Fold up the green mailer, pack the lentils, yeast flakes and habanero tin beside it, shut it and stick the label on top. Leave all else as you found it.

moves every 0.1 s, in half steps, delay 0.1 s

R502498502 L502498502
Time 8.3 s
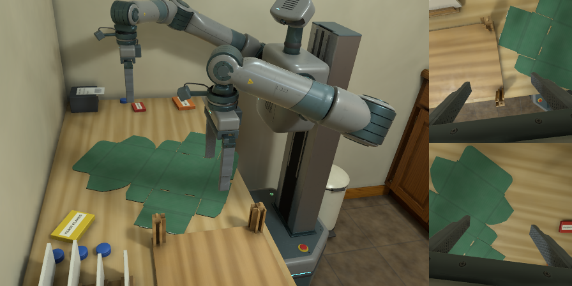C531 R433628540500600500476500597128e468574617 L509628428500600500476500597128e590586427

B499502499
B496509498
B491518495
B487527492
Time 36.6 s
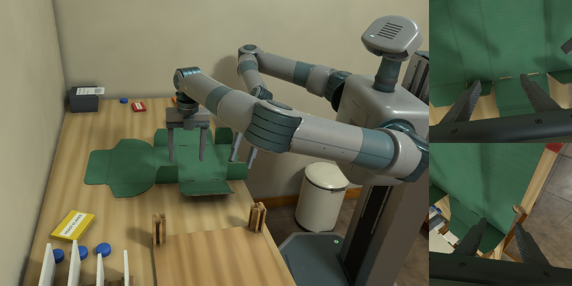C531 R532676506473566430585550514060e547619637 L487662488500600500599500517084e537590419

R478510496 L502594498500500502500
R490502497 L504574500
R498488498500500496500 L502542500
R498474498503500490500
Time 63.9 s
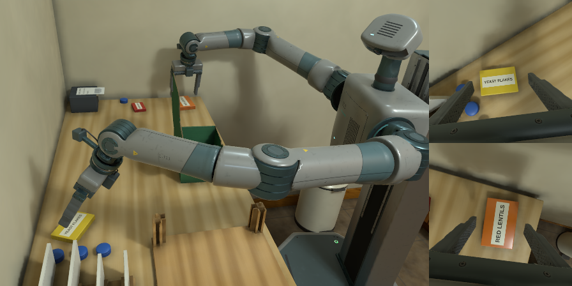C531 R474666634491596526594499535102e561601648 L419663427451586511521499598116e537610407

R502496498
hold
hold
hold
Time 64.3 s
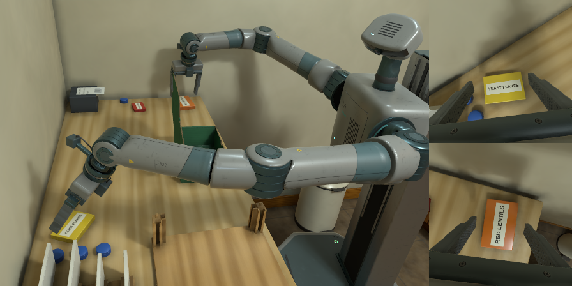C531 R474666635490596527594500535102e561601648 L415665426448585511521500598116e535612410

hold
R502496498
L506498500
hold
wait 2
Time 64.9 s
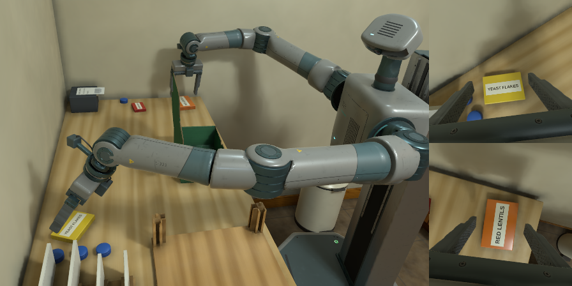C531 R474666635490596527594500535102e561601648 L415665426448585511521500598116e535612410

R500526498e490504493
R500552500502498500500
R502562500
R502552500
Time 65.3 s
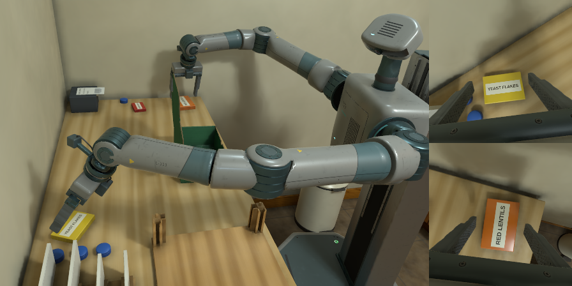C531 R474670635490596527594500535102e560601648 L415665426448585511521500598116e535612410

R502530498
hold
hold
R504498498500500500476
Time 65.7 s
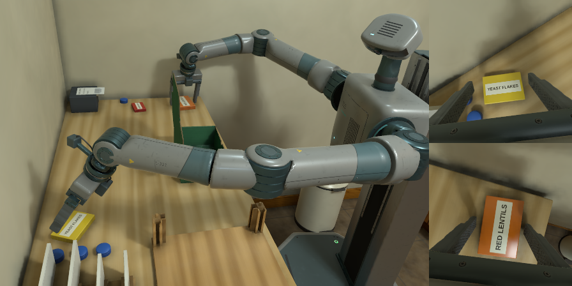C531 R474677635490595528593500536102e560604648 L415665426448585511521500598116e535612410

hold
hold
R502496498500500500497
hold
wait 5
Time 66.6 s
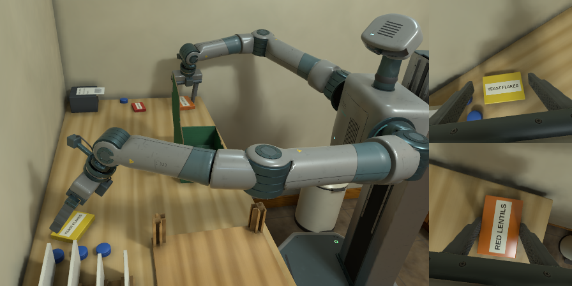C531 R474677635490596528593500536079e560604648 L415665426448585511521500598116e535612410

R502470498500500500496
R505444492500496500500
R509418467500482502500
R515408433500466500500
R522412401500450500500
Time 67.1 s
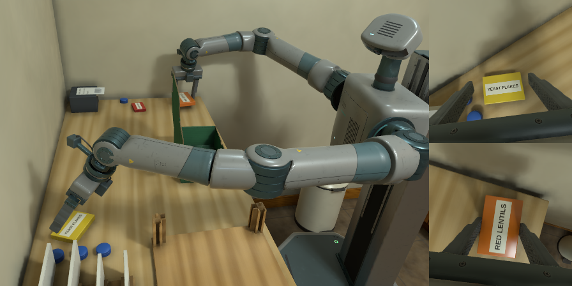C531 R474670633489596527592500539079e561601648 L415665426448585511521500598116e535612410

R525420380500440500500e501462490
R528436366500432500500
R531450360500428498500
R533466354500424498500
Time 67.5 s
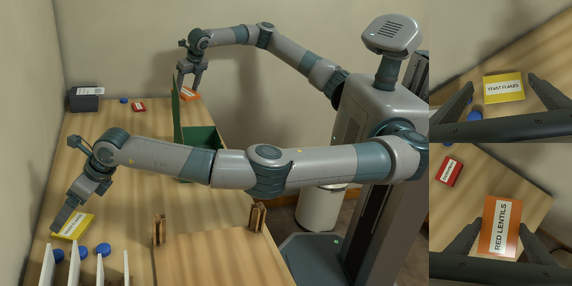C531 R478657615480595522574500567079e562595648 L415665426448585511521500598116e535612410

R533476350498422498500e478486476
R536484348498422500500e474486472
R536488346498422500500e469484466
R536490346500426500500e461486457
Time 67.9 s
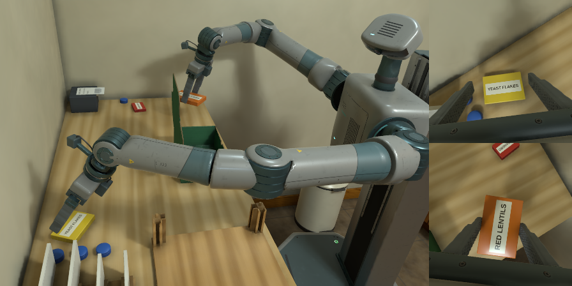C531 R483652590473596512537499593079e560592645 L415665426448585511521500598116e535612410

R534490346500432500500e454486448
R532492346498448498500e445484434
R528494348498462498500e440482423
R525496349498476500500e435480409
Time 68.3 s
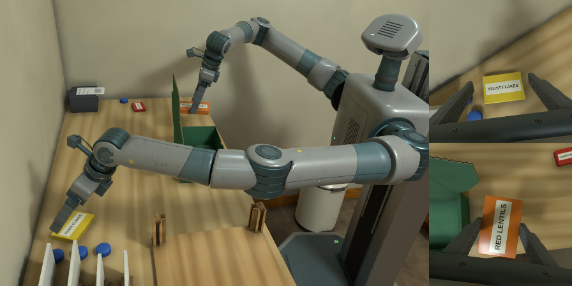C531 R489651564470596500497499600079e553589636 L415665426448585511521500598116e535612410

R523498351500484500500e435480401
R523498351500488500500e436480389
R521500351500490500500e439484381
R521510359498492500500e447490386
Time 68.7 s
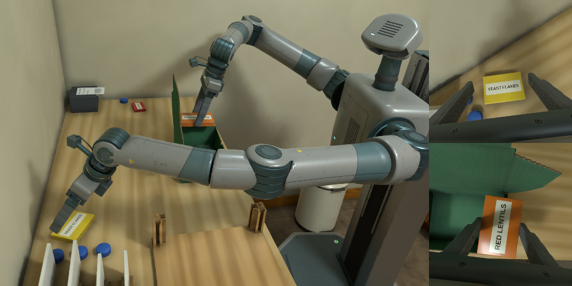C531 R493651538471596497485499599079e542585620 L415665426448585511521500598116e535612410

R520526375498494500500
R514556417
R507584458
R503602488
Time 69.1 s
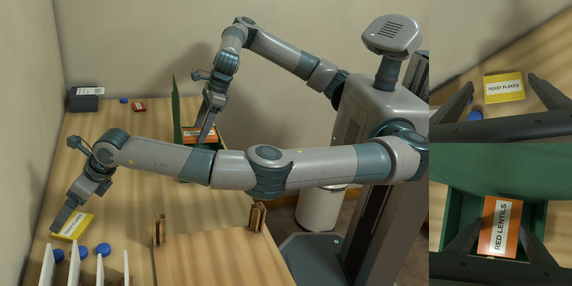C531 R496655516472596495481499598079e534584602 L415665425448585511521500598116e535612410

R502604500
R504584502
R504560502500498502515
R502530500
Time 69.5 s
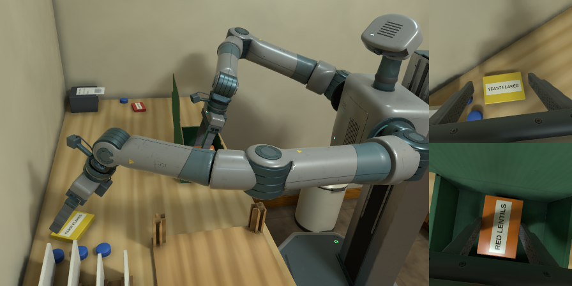C531 R496672514472596495481500598079e530594600 L415665426448585511521500598116e535612410

hold
hold
hold
hold
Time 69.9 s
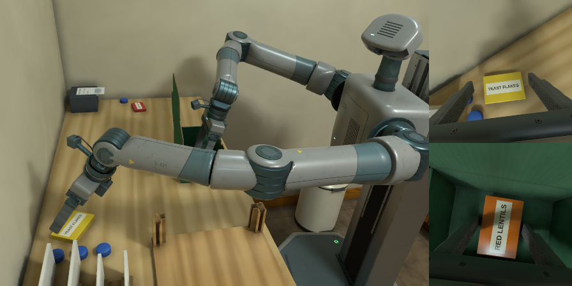C531 R496676514471596495481500598094e529597600 L415665426448585511521500598116e536612410

hold
R502498502
R502500504
hold
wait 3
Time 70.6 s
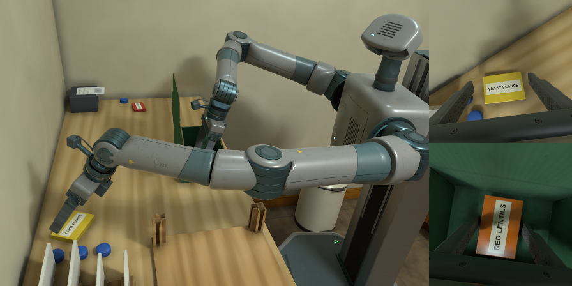C531 R496677515471596495481500598094e529597601 L415665426448585511521500598116e535612410

R502470500e504482498 L506526502500502500500e495512508
R502440500e508464499 L508552505
R502406500e514446499 L508564503
R502388502500502500500 L506552502500502500481
R497380514500504500500 L504530502
